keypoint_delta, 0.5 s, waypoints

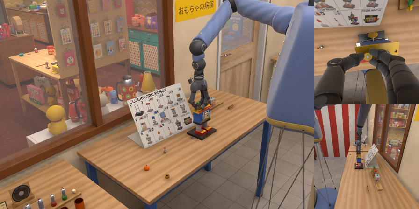R 210 800 1667, 0 100 0, 84 0 54, 12, tips 0 -17 176, 15 16 178, -15 18 178. Base. Camera 1000, -2 42 91, 100 5 0

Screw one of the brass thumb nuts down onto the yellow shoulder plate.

R501500500508500525491500476t500513494i500489496m500490496 B500500500
